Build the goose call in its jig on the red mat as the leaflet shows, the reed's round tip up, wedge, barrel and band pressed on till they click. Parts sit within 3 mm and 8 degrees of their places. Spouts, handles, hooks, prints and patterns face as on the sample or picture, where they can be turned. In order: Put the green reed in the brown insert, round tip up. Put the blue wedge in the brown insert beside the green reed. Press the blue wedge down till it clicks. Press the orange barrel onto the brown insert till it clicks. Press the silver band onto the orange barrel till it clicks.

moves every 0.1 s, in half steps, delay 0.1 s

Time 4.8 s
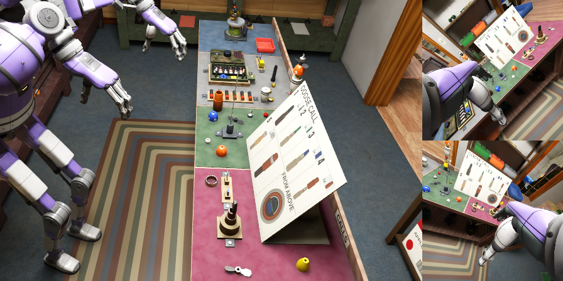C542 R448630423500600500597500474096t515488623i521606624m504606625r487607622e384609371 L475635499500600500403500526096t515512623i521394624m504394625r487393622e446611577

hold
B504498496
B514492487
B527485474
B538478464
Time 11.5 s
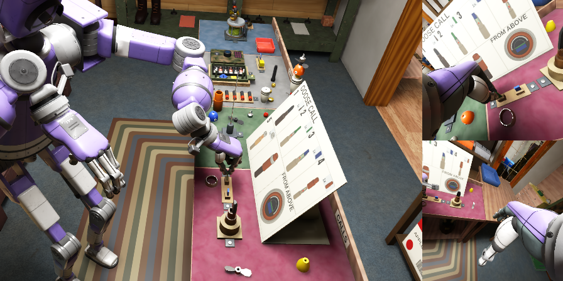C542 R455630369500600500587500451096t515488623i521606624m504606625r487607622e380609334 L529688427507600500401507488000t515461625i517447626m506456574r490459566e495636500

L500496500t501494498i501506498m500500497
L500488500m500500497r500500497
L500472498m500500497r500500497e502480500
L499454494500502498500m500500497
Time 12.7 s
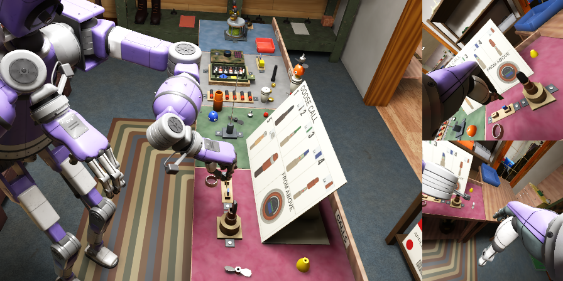C542 R455630369500600500587500451096t515488623i521606624m504606625r487607622e380609334 L524668401530594515405531495000t515461624i517449625m506456567r490458560e490625465

L497492421508502487500
L508508436503502493500
L510510464
L506506485
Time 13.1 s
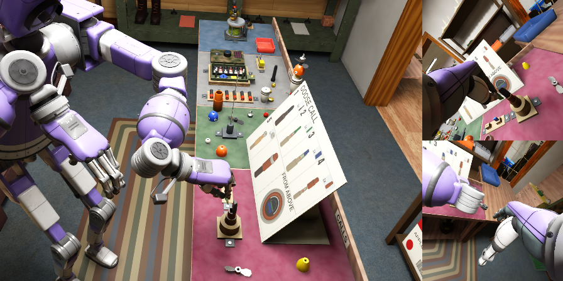C542 R455630368500600500587500451096t515488623i521606624m504606625r487607622e380609334 L524667385538591519408539498000t515461624i517449625m506456567r490458560e482626451

hold
L498502502500500500500
hold
hold
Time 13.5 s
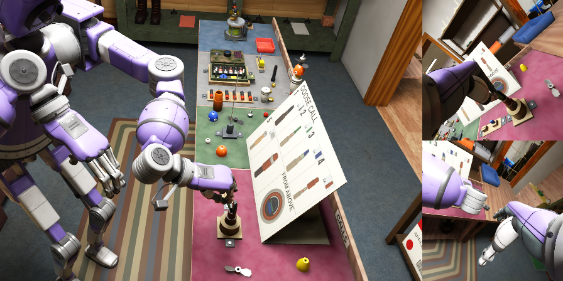C542 R455630369500600500587500451096t515488623i521606624m504606625r487607622e380609334 L524668385538591519408539498000t515461624i517449625m506456567r490458560e482626451

L502502500
L504506499500500498500
L502508500
L502508500
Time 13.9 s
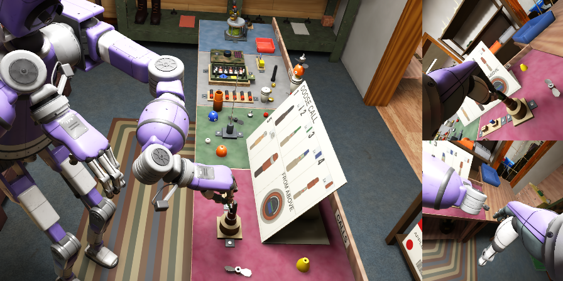C542 R455630369500600500587500451096t515488623i521606624m504606625r487607622e380609334 L525669385539590519408540498000t515461624i517449625m506456567r490458560e482627451

L502504498
hold
L499500496
L499502496
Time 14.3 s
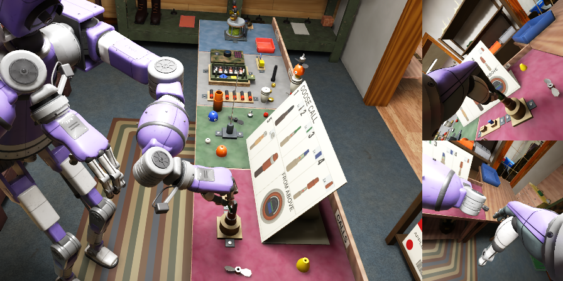C542 R455630369500600500587500451096t515488623i521606624m504606625r487607622e380609334 L525670384539590519408540498000t515461624i517449625m506456567r490458560e482627450

L500502502492502499500
L502504510482502499500
L502506514476500500500
L502510514478500500500
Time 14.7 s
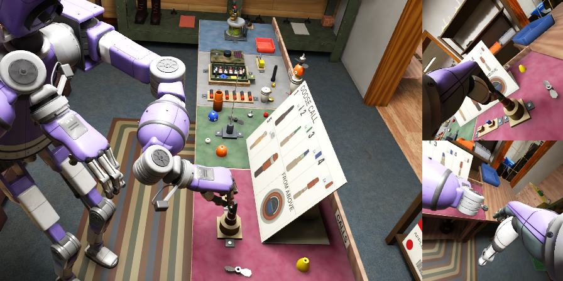C542 R455630368500600500587500451096t515488623i521606624m504606625r487607622e380609334 L525670385539591513408540496000t515461624i517449625m506456567r490458560e483628453

L502510510484500501500
L501510506488500502500e509502517
L501506504
hold
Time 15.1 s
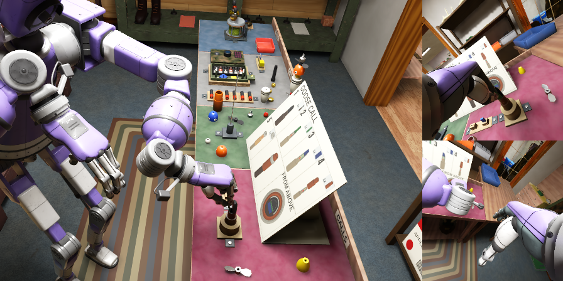C542 R455630368500600500587500451096t515488623i521606624m504606625r487607622e380609334 L525672386539592500408539491000t515461624i517449625m506456567r490458560e487630460

hold
Lt500500499i500501500
Lt501501500i500501500
Lt502501500i500501500
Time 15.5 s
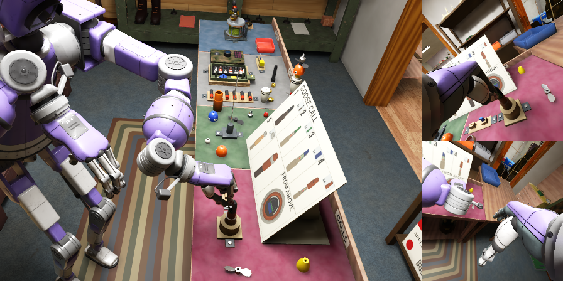C542 R455630368500600500587500451096t515488623i521606624m504606625r487607622e380609334 L525672387539592500408538491000t515462624i517449626m506456567r490458560e487630460

Lt502501500i500501500
Lt501501500
Lt501501499
hold
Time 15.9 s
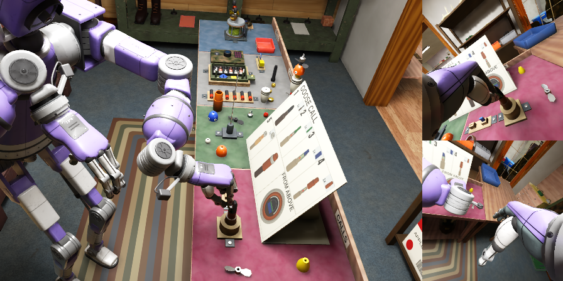C542 R455630369500600500587500451096t515488623i521606624m504606625r487607622e380609334 L525672387539592500408538491000t516464624i517449625m506456567r490458560e487630460

Lt500502499
Lt500504500
Lt499506501
Lt499503500
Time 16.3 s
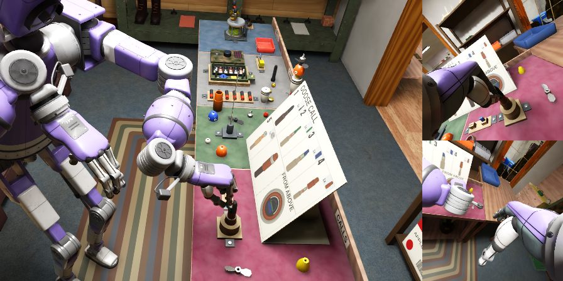C542 R455630369500600500587500451096t515488623i521606624m504606625r487607622e380609334 L525672387539592500408538491000t516467623i517450625m506456567r490458560e487630460

Lt499500500
Lt499495501i499492501m500500506r500501505
L496492501t499501501i498485500
L492482499t500504500i498483500m500500506r500501505
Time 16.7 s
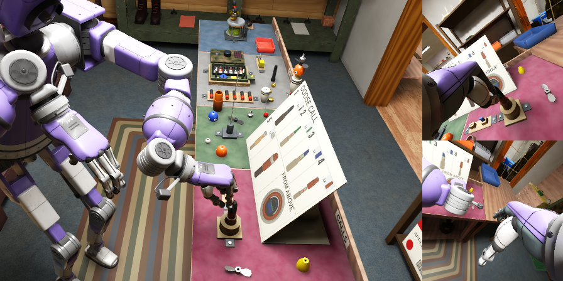C542 R455630369500600500587500451096t515488623i521606624m504606625r487607622e380609334 L525672387539592500408538491002t515467625i516445627m506457572r490459564e487630460

L488472500t500505500i499488499
L488470500i500494500
L489476506504508499500
L490486514508520499500
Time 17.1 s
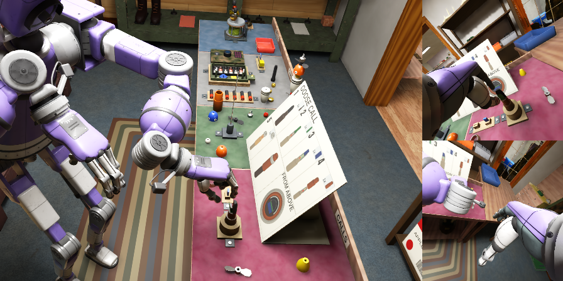C542 R455630368500600500587500451096t515488623i521606624m504606625r487607622e380609334 L522666387539592500408539493012t515472624i515434626m506456574r490460566e488627461

L494498525514534498500
L499510531518546497500e528484570
L500518535522552496500
L500520535522554498500
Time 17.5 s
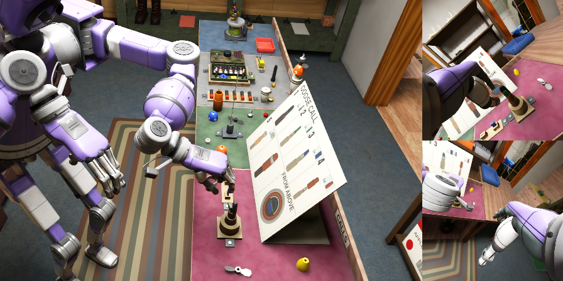C542 R455630369500600500587500451096t515488623i521606624m504606625r487607622e380609334 L522667393541591499412540527012t515473625i516434626m506456574r490460566e493624475

L500520535522554498500
L500520535522552498500e511486579
L500520535522554498500e507482576
L500520536522554498500e503482577
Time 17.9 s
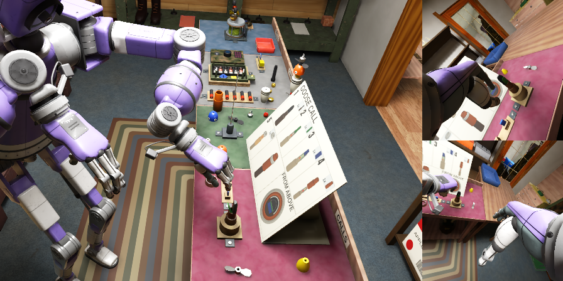C542 R455630369500600500587500451096t515488623i521606624m504606625r487607622e380609334 L521672401542591498432533566012t515473625i516434626m506456574r490460566e496621492

L500520536522552498500e499486569
L502518534520552499500e496482563
L502520534520554499500e493478558
L502520534522554496500e493476544
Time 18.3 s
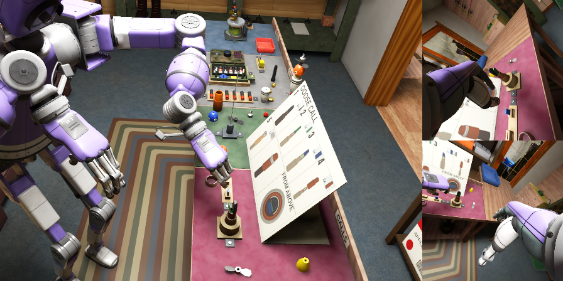C542 R455630369500600500587500451096t515488623i521606624m504606625r487607622e380609334 L521676407542590496460523589012t515473625i516434626m506456574r490460566e495619503

L506530534522554496500e493472532
L509540531522550498500
L515540518514532500500
L517542507506516499500
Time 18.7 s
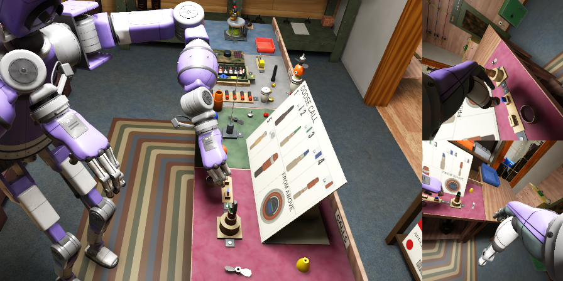C542 R455630369500600500587500451096t515488623i521606624m504606625r487607622e380609334 L523684414542590494497508600012t515473625i516434626m506456574r490460566e494613509

L511526502502506500500
hold
L500500500
hold
L502502498
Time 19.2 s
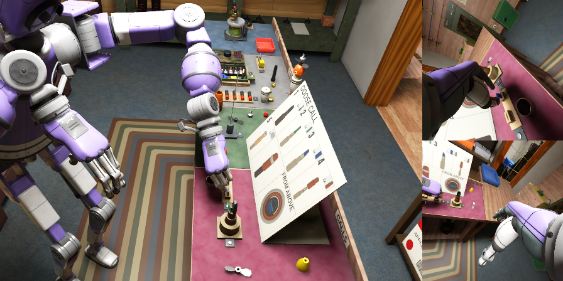C542 R455630369500600500587500451096t515488623i521606624m504606625r487607622e380609334 L525687415542590494500507600012t515473625i516434626m506456574r490460566e494614509

L508510497500498500500
L513518496
L515524495500498500500
L513524496500498500500
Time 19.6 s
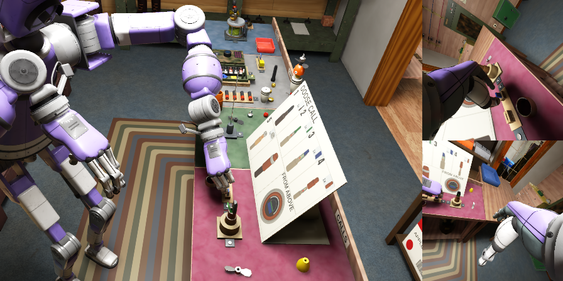C542 R455630369500600500587500451096t515488623i521606624m504606625r487607622e380609334 L527690414542590494499507600012t515473625i516434626m506456574r490460566e495616507

L508514497
L502504500
hold
hold
hold
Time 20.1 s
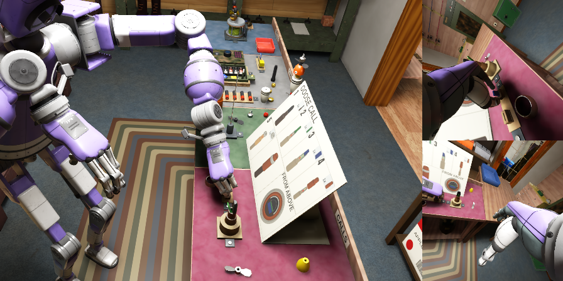C542 R455630369500600500587500451096t515488623i521606624m504606625r487607622e380609334 L528692413542590494498507600012t515473625i516434626m506456574r490460566e495617506

Lt500496500i500504500
Lt500494500i500506500
Li500506500
Lt500495500i500506500
Lt500495500i501506500
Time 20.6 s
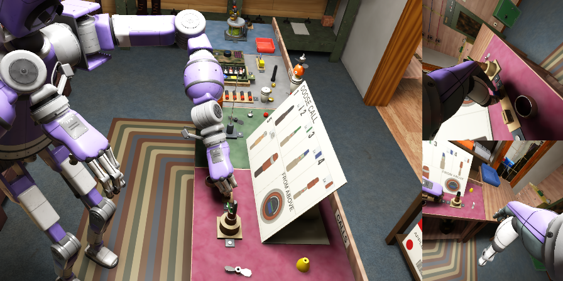C542 R455630369500600500587500451096t515488623i521606624m504606625r487607622e380609334 L528692413542590494498507600004t515467625i516440626m506457574r490460566e495617506

Lt500497500i500502500
Lt500496499i501506498m500500499
Lt501495498i501508497m500500497r500500497
Lt500492497i501509497
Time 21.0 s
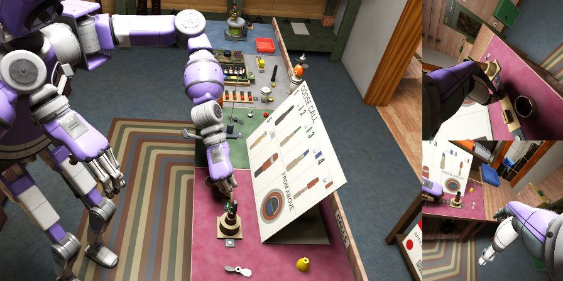C542 R455630369500600500587500451096t515488623i521606624m504606625r487607622e380609334 L528692413542590494498507600002t515466625i516442626m506456573r490460565e495617506

L500494500m500500497r500500497
L500484500i501508498m500500497r500500497
L500468498t501492498m500500497
L495458497497498496500
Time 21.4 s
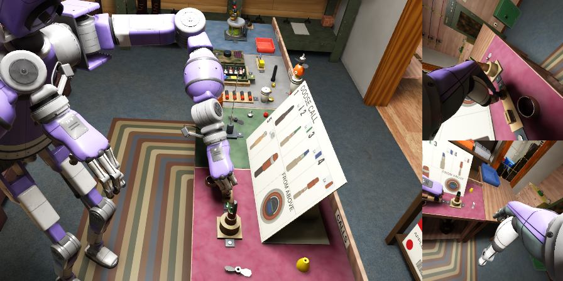C542 R455630369500600500587500451096t515488623i521606624m504606625r487607622e380609334 L528689413542590494498507600002t515466624i516442626m506456569r490460561e495615506

L485456484488498490500m500500497r500499498
L477462471479498481500
L474472464474496478500
L474478464474496476500
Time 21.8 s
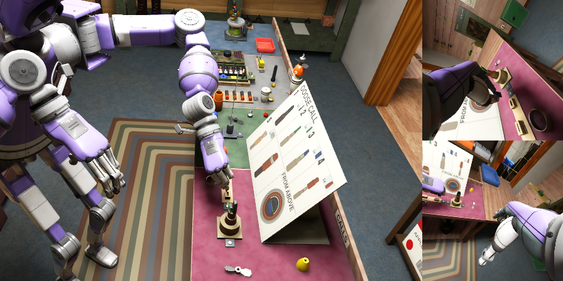C542 R455630369500600500587500451096t515488623i521606624m504606625r487607622e380609334 L524680408553584484498520598002t515466625i516442626m506456567r490459559e494621510

L473480462474496476500e498560498
L475480460474496476500e496556490
L482478452474496478500e496554476
L490478443476496480500e498550462
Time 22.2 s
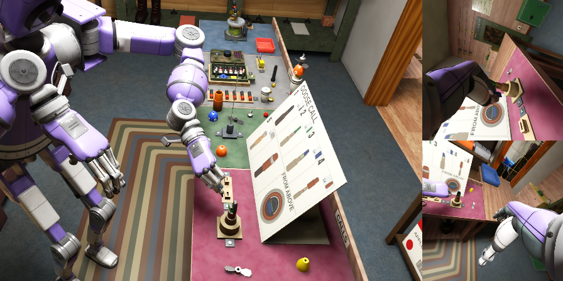C542 R455630369500600500587500451096t515488623i521606624m504606625r487607622e380609334 L520675398566569471500539592002t515466625i516442626m506456567r490459559e494634508

L507486446488498488500
L516492453495500495500
L514496473
L505500491
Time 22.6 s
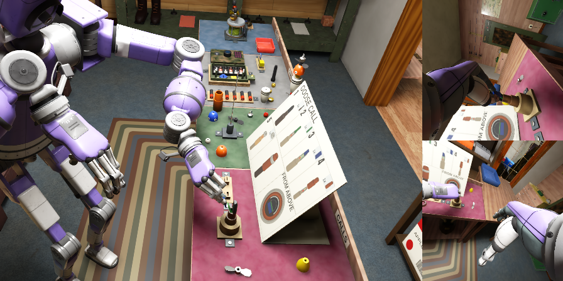C542 R455630368500600500587500451096t515488623i521606624m504606625r487607622e380609334 L522673389570563468501544590002t515466625i516442626m506456567r490459559e494637500

hold
hold
L506500501500504500500
L511502502500506500500
L512504502
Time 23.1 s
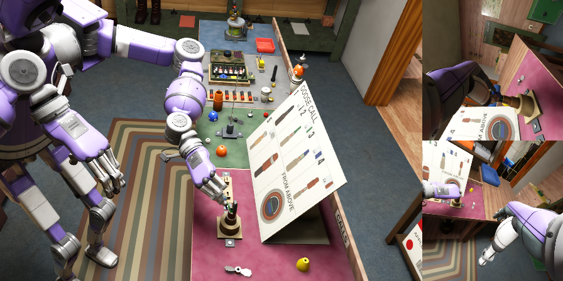C542 R455630368500600500587500451096t515488623i521606624m504606625r487607622e380609334 L523673389570563467502544590002t515466625i516442626m506456567r490459559e494637500

L512504500500502500500
L508506499
L502510500
L500508502
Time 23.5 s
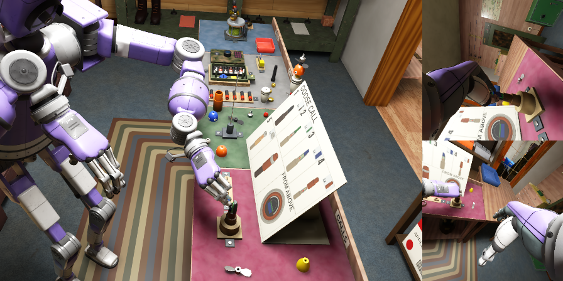C542 R455630368500600500587500451096t515488623i521606624m504606625r487607622e380609334 L525674389569563466504544590002t515466625i516442626m506456567r490459559e494638501

L501504504
L501502504
hold
L500500500510500500500
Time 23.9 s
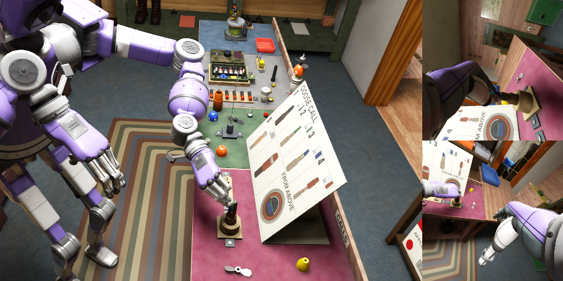C542 R455630369500600500587500451096t515488623i521606624m504606625r487607622e380609334 L525675389569563466504544590002t515466625i516442626m506456567r490459559e494638501

L501500496523502502500
L503500491530502507500
L502500489532502511500e509420456
L502500489530502511500e504420451
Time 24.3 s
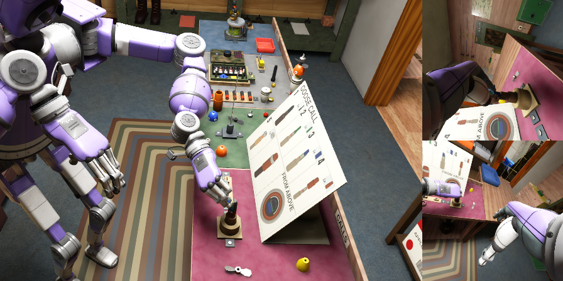C542 R455630369500600500587500451096t515488623i521606624m504606625r487607622e380609334 L525675389568569474504532595002t515466625i516442626m506456567r490459559e495630497

L505500491528502512500e498432452
L505500493525500514500e494444454
L503502493518500513500
hold
